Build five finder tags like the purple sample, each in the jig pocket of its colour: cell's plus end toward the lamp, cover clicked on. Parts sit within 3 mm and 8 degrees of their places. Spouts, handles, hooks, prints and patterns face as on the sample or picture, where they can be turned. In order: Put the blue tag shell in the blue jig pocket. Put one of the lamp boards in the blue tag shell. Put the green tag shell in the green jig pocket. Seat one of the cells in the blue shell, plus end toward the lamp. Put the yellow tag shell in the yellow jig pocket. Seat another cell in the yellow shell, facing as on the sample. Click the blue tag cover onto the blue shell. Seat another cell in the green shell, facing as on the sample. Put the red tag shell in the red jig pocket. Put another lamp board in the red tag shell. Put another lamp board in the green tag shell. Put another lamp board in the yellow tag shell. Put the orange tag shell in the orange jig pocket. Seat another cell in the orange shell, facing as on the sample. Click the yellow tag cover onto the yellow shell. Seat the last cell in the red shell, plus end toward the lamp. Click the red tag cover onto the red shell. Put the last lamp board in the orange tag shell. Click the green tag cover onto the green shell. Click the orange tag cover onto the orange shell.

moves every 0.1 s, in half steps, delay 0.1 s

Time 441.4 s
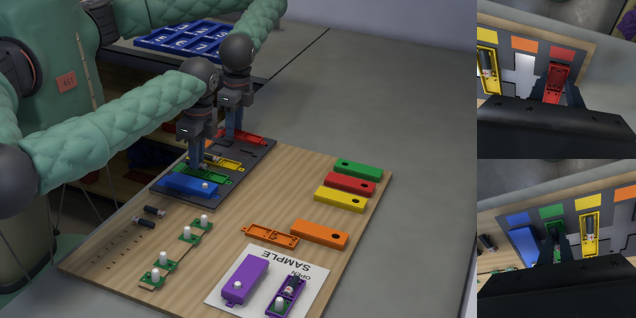C530 R484677545499600500543500590012e412624443 L506678590500600500544500590035e529614713

R498504502 L500506502
R498508502 L500508502
R500510502 L498508502
R498510502 L498508502
R498508504 L498508502
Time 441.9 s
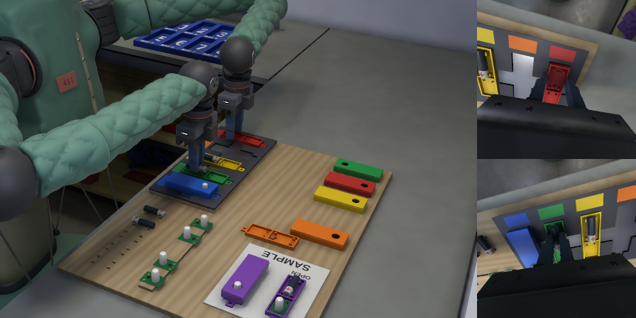C530 R484680545499600500543500590012e412625442 L506681590500600500544500590035e529615713

R498504504 L500506502
R500502502 L500506502
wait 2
R498500502
hold
R498500502500500500510
R498500502500500500508
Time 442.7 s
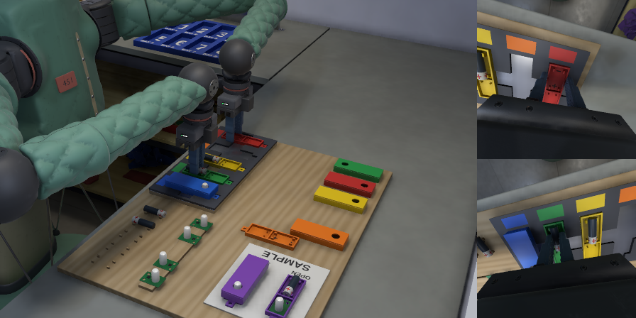C530 R484681545500600500543500590012e412626442 L506682590500600500544500590035e529616713

hold
hold
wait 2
R498498502
R498488502
R498480502
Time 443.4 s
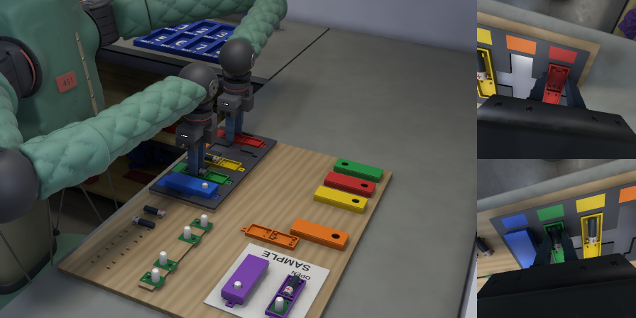C530 R484681545499600500543500590020e412625442 L506682590500600500544500590035e529616713

R500478502
R500484502
hold
hold
R498496502500500498479
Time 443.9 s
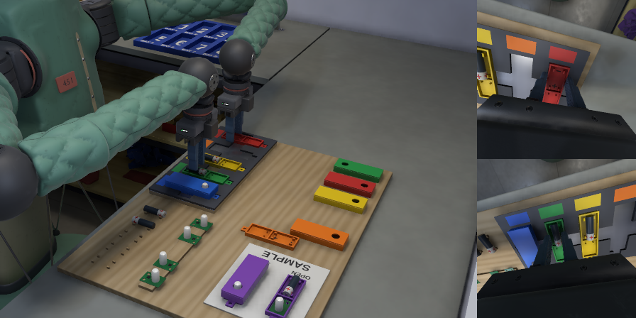C530 R484677545499600500543500590020e412624442 L506682590500600500544500590035e529616713

hold
hold
hold
R500498502
R500506502e506500503
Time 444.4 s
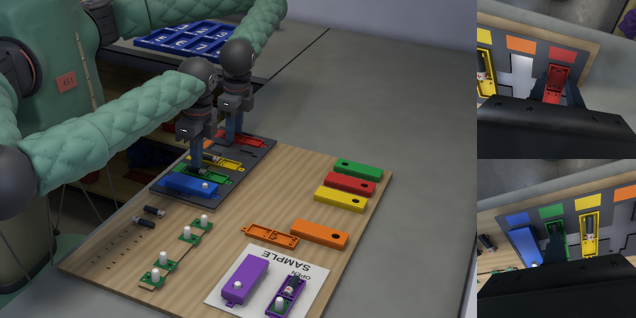C530 R484677545500600500543500590000e412624442 L506682590500600500544500590035e529616713

R498512502
R498518502
R498522502
R498528502
R498532502
